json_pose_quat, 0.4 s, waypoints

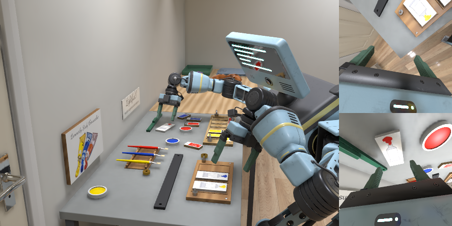R 546 -558 63, 30 38 -87, -79 61 0, 76. L 447 258 174, 40 1 -92, -90 -17 -40, 110. Base. Camera 762 1204 644, -13 -95 -30, -99 14 -1
{"right": {"position": [0.546, -0.558, 0.063], "rotation": [0.225, -0.426, 0.869, 0.111], "gripper": 0.076}, "left": {"position": [0.447, 0.258, 0.174], "rotation": [0.136, -0.751, 0.628, -0.154], "gripper": 0.110}, "base": [0.000, 0.000, 0.000]}

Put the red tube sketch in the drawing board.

{"right": {"position": [0.547, -0.558, 0.014], "rotation": [0.228, -0.425, 0.869, 0.112]}, "left": {"position": [0.448, 0.257, 0.174]}}
